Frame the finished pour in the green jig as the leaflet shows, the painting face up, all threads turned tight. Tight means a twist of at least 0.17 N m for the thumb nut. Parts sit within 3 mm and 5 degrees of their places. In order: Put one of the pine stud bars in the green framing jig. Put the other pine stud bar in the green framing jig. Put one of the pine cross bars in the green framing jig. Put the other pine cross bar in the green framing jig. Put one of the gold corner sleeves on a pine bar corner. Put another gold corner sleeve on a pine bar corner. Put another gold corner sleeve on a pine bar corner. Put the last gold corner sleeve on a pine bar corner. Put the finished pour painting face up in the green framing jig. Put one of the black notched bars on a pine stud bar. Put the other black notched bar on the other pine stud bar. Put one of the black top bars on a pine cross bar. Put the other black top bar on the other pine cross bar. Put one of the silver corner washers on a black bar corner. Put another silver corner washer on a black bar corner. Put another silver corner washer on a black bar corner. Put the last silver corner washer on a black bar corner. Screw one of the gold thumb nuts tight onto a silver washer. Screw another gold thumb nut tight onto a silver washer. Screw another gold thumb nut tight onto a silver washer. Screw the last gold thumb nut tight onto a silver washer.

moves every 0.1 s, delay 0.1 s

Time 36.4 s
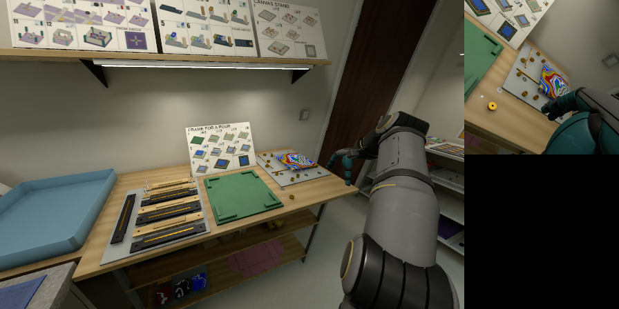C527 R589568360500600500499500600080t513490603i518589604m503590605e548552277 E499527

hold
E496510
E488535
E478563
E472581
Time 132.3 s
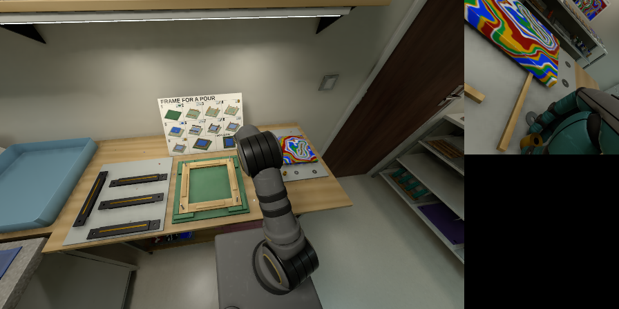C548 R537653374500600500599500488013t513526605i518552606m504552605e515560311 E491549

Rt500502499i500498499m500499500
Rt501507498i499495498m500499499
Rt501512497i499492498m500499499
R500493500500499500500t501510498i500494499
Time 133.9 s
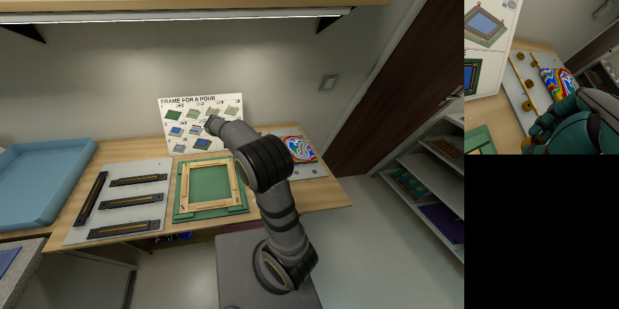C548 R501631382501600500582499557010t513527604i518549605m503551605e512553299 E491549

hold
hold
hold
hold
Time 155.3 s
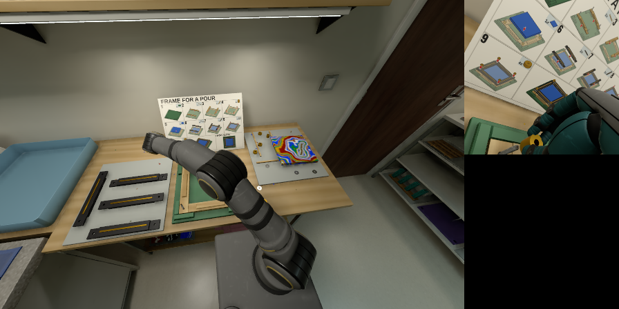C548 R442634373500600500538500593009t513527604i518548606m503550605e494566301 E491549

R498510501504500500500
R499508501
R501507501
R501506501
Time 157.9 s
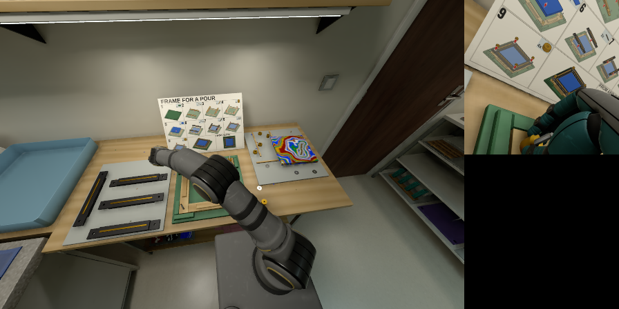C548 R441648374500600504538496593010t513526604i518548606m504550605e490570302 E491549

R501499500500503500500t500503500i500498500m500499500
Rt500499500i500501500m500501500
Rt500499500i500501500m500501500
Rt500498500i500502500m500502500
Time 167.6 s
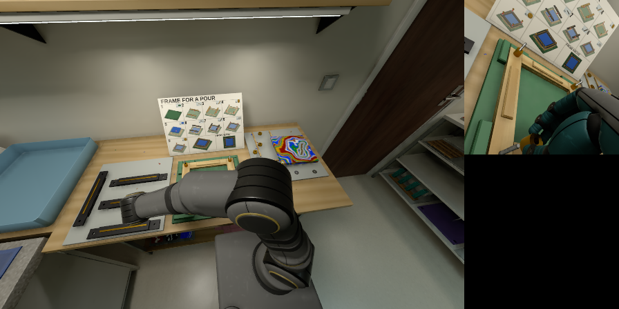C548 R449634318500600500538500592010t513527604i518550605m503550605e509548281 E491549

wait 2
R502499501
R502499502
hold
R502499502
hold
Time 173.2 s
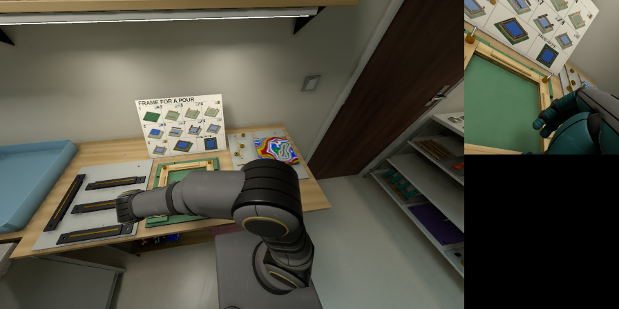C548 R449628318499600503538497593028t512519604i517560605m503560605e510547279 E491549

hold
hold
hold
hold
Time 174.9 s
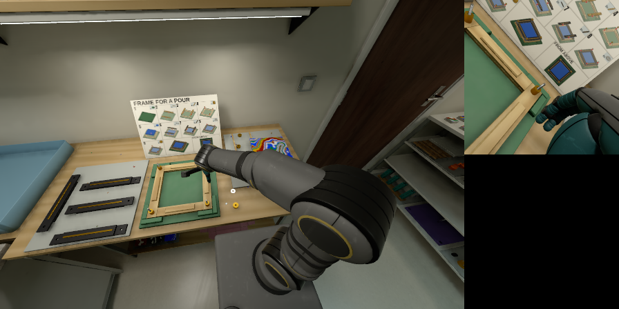C548 R478627345501599487478513597049t513508604i517570605m503570605e532542273 E491549

R547496547494461496500
R549496549494459495500
R550496551494456494500
R552497552494454493500
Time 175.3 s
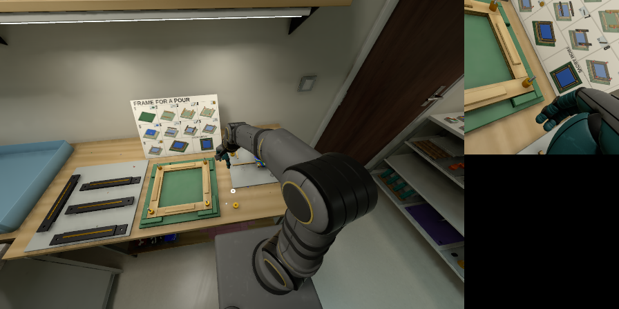C548 R496626361514597482438523575049t513508604i517570605m503570605e527544285 E491549

R554497553495454492500
R557498554496454492500
R559500556497455491500
R559510555498457491500
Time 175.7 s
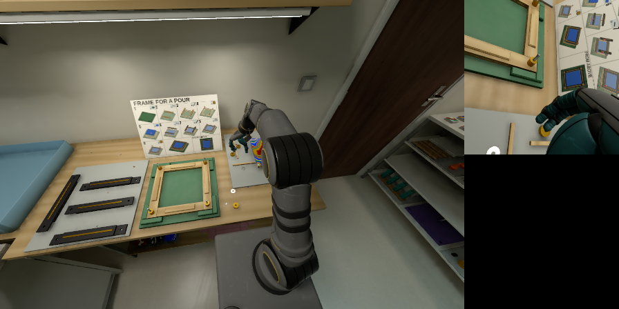C548 R514625379531594487412533535049t513508604i517570605m503570605e525553306 E491549

R555522551499460491500
R542535537500468493500
R525540522501477495500
R512531510501486497500
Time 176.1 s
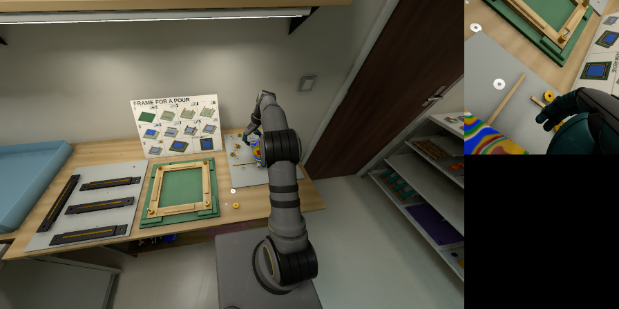C548 R530632394542591501409542496049t513508604i517570605m503570605e529567321 E491549

R504518503
hold
hold
hold
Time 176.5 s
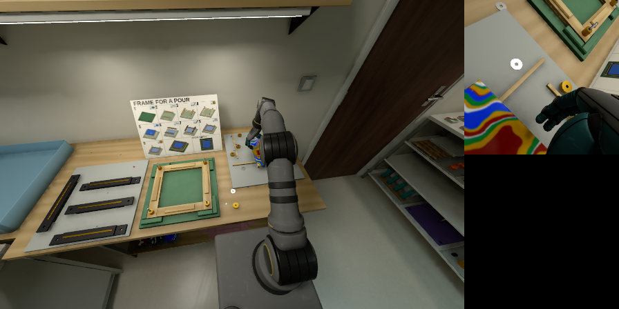C548 R532638395543590505411543488049t513508604i517570605m503570605e529569323 E491549

hold
hold
R500499500
R499499500
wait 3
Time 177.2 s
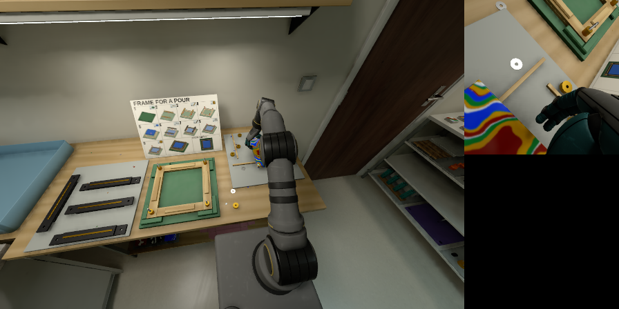C548 R532638395543590505411543488049t513508604i517570605m503570605e529569323 E491549

hold
R501511500
R501522501e496507504
R501529501
R501527501501500499500
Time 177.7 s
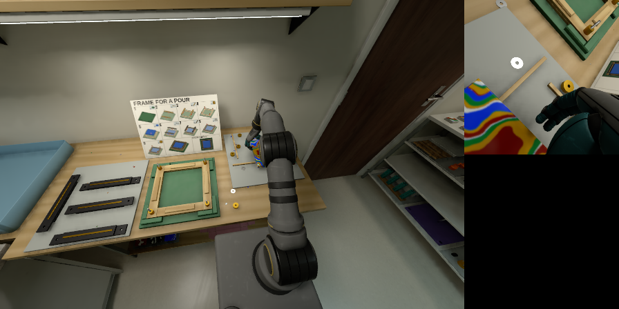C548 R532642396543590505411543488049t513508604i517570605m503570605e528571324 E491549

R504518501
R508509501
R513503502500500500500
R518501502
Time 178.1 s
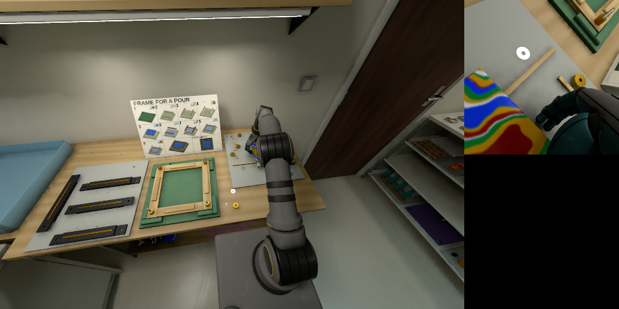C548 R533648396544590506411544488049t513508604i517570605m503570605e528572325 E491549

R521500503
R521499503
R514498502
R505493500
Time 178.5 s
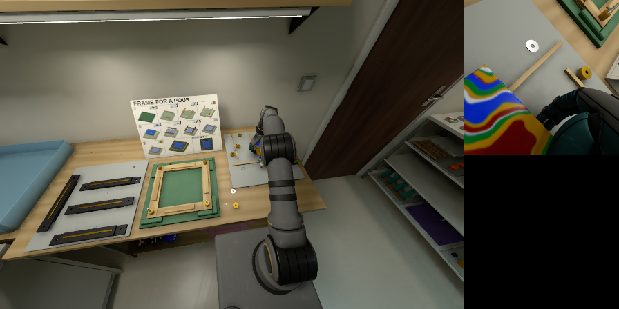C548 R539648397544590506411544488049t513508604i517570605m503571605e531573326 E491549

R499478500
R498463499
R499465500
hold
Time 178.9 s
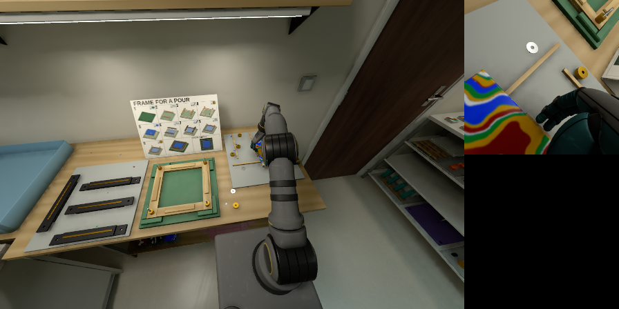C548 R540643397544590506411544488049t513508604i517571605m503571605e531572325 E491549

R501491500
hold
hold
hold
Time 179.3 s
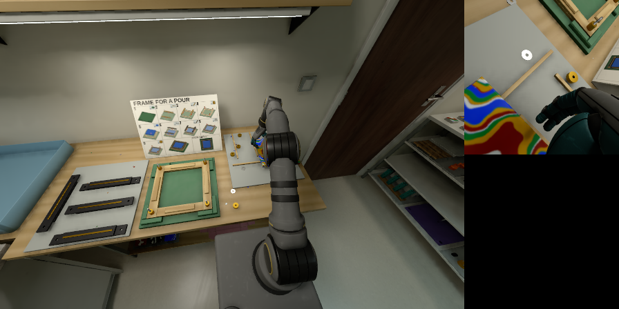C548 R540637397544590506411544488049t513508604i517571605m503571605e531570324 E491549

R502491499500492500500
R505482496500483500500
R512477490500471500500
R519478483500463500500
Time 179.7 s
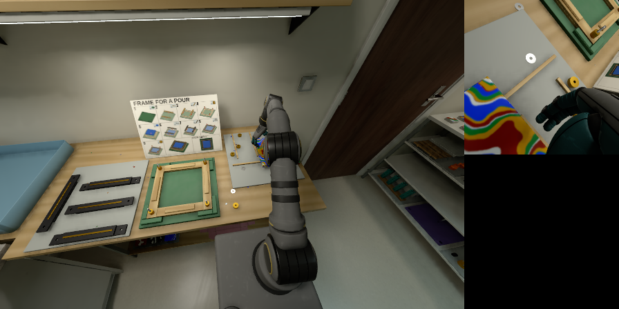C548 R541633396543590512414544475049t513508604i517571605m503571605e532569323 E491549

R525484479500457500500
R528490477500455500500
R529496477499454500500
R528499478499454500500e506485485
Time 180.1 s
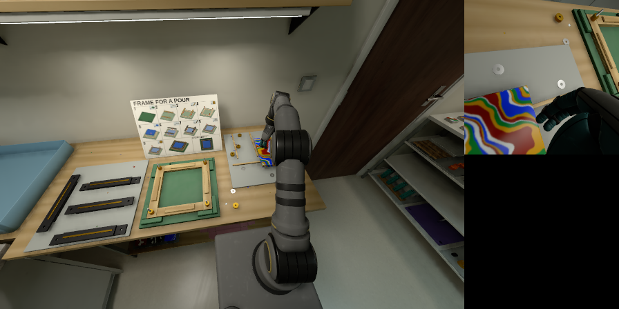C548 R549629389532590531435544438049t513508604i517571605m503571605e535563318 E491549

R524502481499460500500e504488487
R521503484499466500500e508490489
R518505486499472500500e525491487
R517506487499474500500e543494485
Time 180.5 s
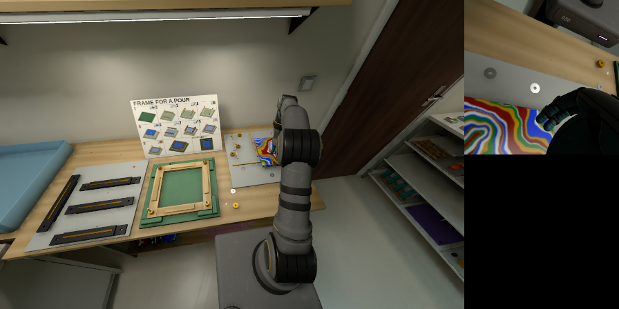C548 R556630384517590540466544417049t513508604i517571605m503571605e538559314 E491549

R517508488500474500500e557499483
R517508489500474500500e564507482
R515509490501473501500e567516483
R513513492501475501500e564524486
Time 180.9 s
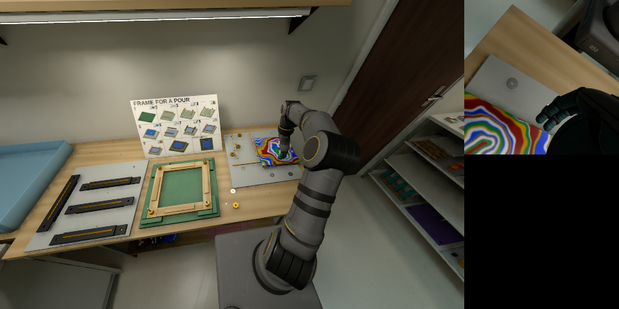C548 R560634380506591542488542410049t513508604i517571605m503571605e552559310 E491549

R511518495502477501500e558532490
R507515498502483500500e541528494
Re524518497
hold
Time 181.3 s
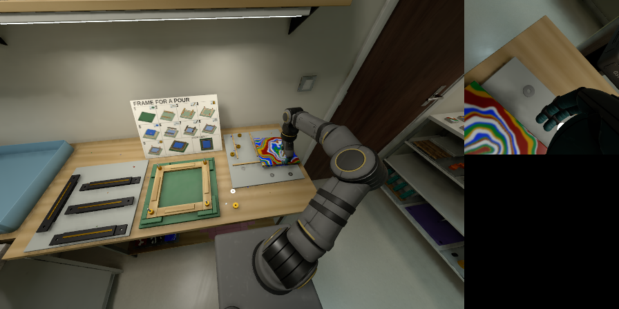C548 R563639378495590543510543410049t513508604i517571605m503571605e572569306 E491549

R500501500
hold
hold
R500508501
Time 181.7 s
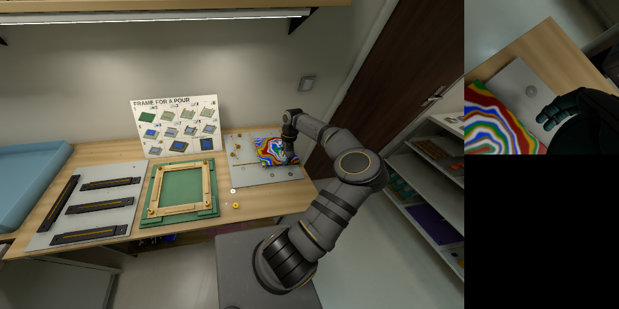C548 R563639378495590543511544411049t513508604i517571605m503571605e573570306 E491549

R500516501
R500523501
R500525500
R500522500
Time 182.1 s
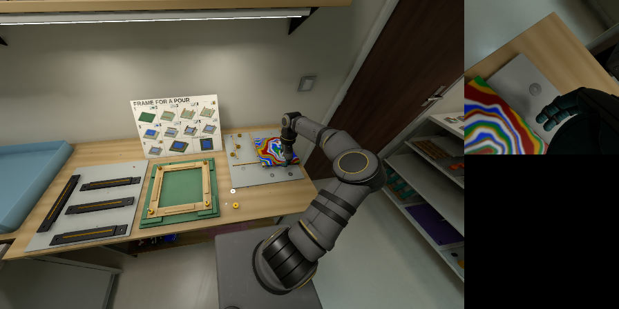C548 R563645378495590543511544411049t513508604i517571605m503571605e574572307 E491549

R499518501
R499511503
R499506506
R499502509
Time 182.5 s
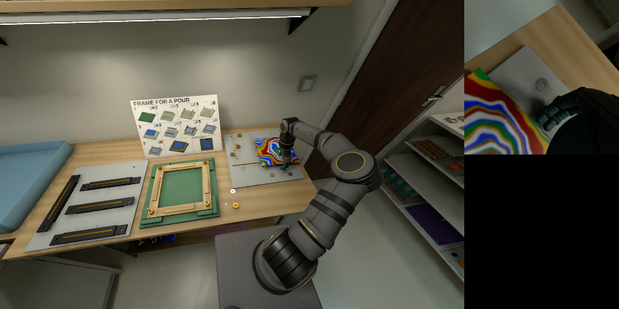C548 R563650379495590543511544411049t513508604i517571605m503571605e574574309 E491549

R499500510
R499501507
R500502504
R500503501
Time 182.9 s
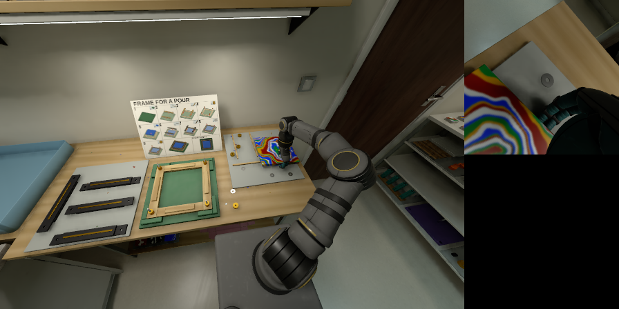C548 R563651381495590543511544411049t513508604i517571605m503571605e573575311 E491549

hold
R499501502
R499500504501499500500
R500499503508499501500
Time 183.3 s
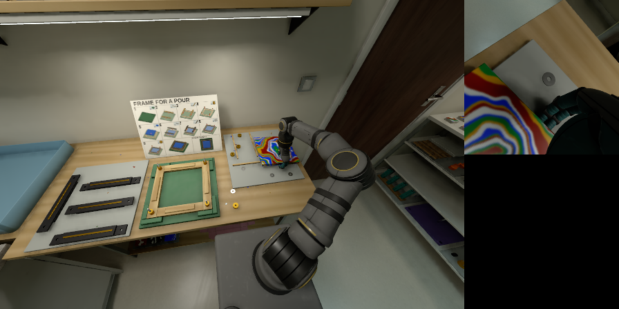C548 R563651382495590543511544411050t513508604i518571605m503571605e573576311 E491549

R500498501516500502500
R501497499522500503500
R501496497524500504500
R501496496525500504500
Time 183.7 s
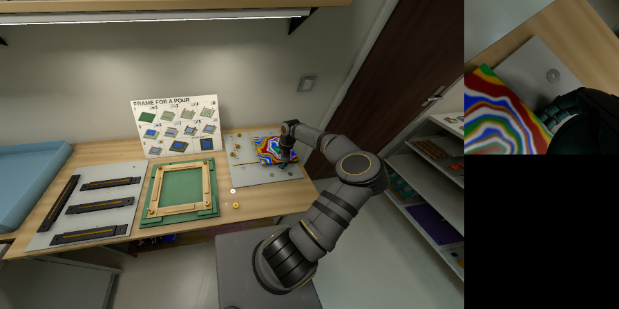C548 R563650382493582557510558419050t513508604i517571605m503572605e575572306 E491549

R501495495525500504500m500498500e510484460
R500494495525500503500i501498500e507485462
R500493495525500503500
R500493497525500504500
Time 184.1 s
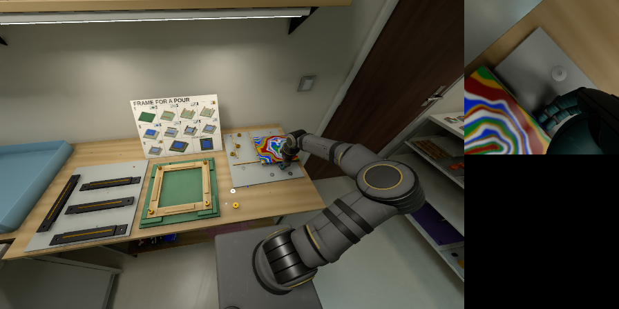C548 R563648381491562578508578438050t513508604i518571605m503571605e578566293 E491549

R500493498524500504500i500498500m501498500
R499492500523500504500
R499492501520500503500
R499493503518500502500
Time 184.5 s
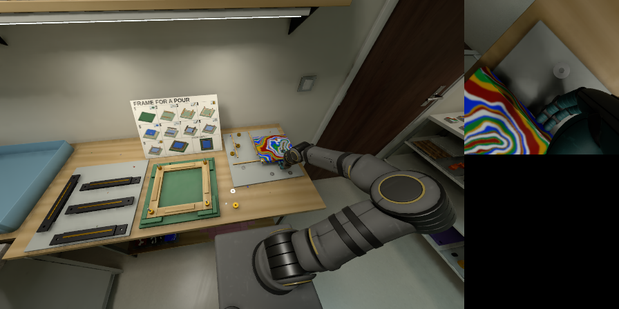C548 R563645381489539591505592461050t513508604i518571605m504571605e578562284 E491549

R499494504514499502500m500497500
R499495503510499502500i499499500
hold
hold
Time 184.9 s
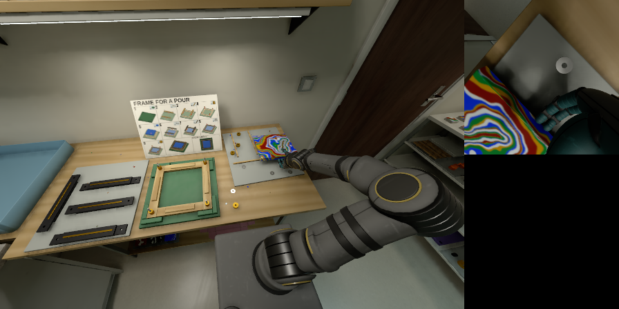C548 R563642382488525596503597475049t513508604i518570605m504570605e573557282 E491549

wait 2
Rm499499500
Ri500501500
R500500501
R500501501
hold
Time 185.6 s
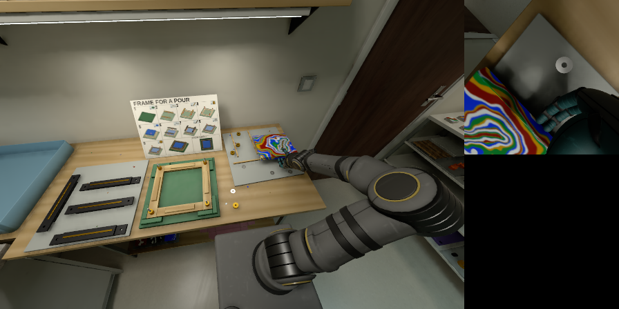C548 R563642382488524596503597476049t513508604i517570605m503570605e573557282 E491549

hold
R500500501
Rm501499500
hold
R500500501499500500500
R500501502495501499500
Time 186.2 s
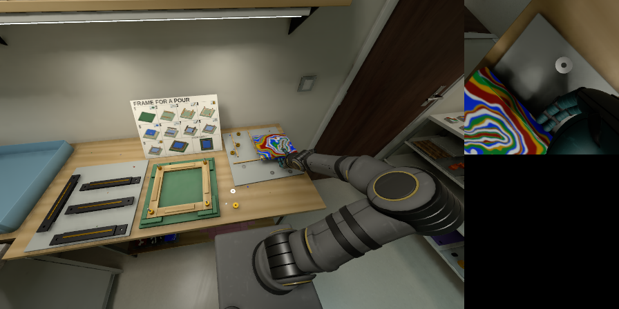C548 R563642382487524596503597476049t513508604i517570605m504570606e573557282 E491549

R500502504490501498500
R500503506484501497500
R499505507479501497500
R498506508475501497500m500499499
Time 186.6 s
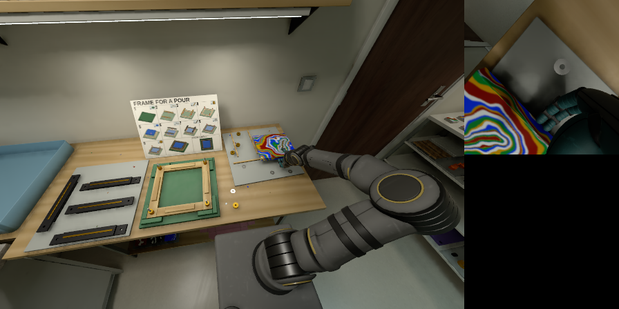C548 R563644383490538592505592462049t513508604i517570605m504571606e577561284 E491549

R498507509472500497500
R498508509470500497500
R498508509469500497500m499499500
R498508508470500497500
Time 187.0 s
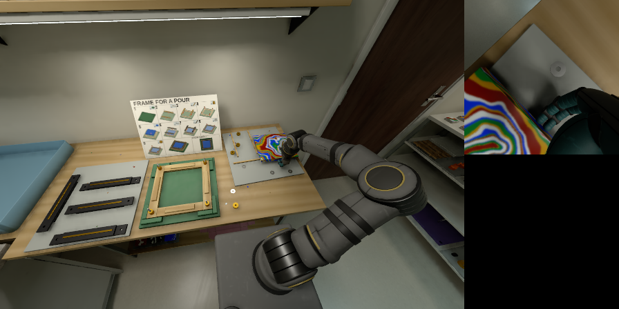C548 R562647385491565575507576435049t513508604i517570605m504570605e578568296 E491549

R498508507473500497500m500500501
R498506506478500497500m500501500
R499504504483500497500
R500500501487500498500
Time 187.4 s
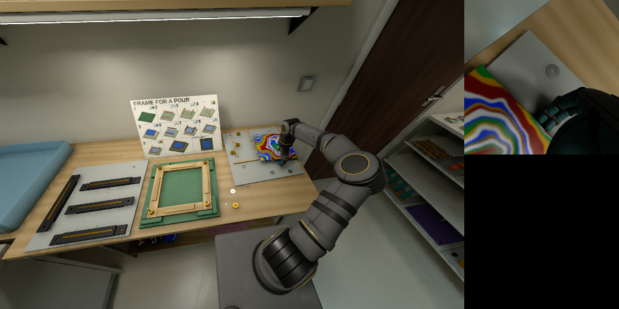C548 R562650387493582557509557418049t513508604i517570605m503570605e575573307 E491549

R500497498489500498500
R500489495491500499500
R500484494493500499500
R501485495
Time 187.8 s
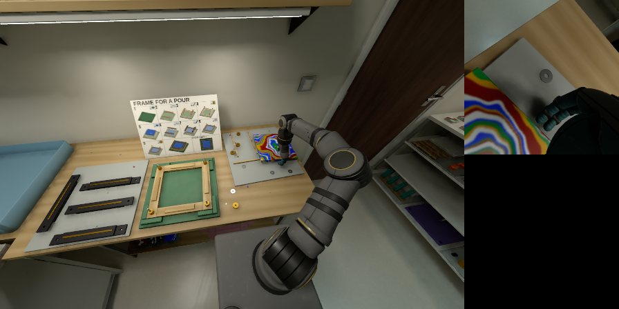C548 R562649386494588546510547412049t513508604i517570605m503571605e572576312 E491549

hold
R500496500499500500500
R500499500
hold
